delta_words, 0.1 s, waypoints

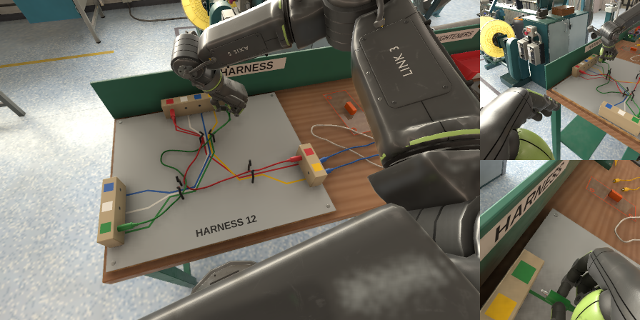R -33 450 464, -16 98 10, 96 13 26, 0, tips 18 36 106, 19 56 108, 6 45 62, -10 42 56, -22 42 50. L -563 230 96, 60 79 -12, -29 8 -95, 96, tips 15 12 123, 21 -106 124, 4 -106 125, -13 -107 122, -28 -104 102. Base. Head -23 57. Camera 487, 0 84 55, 100 0 0

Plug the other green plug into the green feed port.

R away 1 tipaway 0 close 1t502521486i505478483m500499501r500500500l501499501 L left 1 ccw 1 tipleft 1 B500500500 E505499
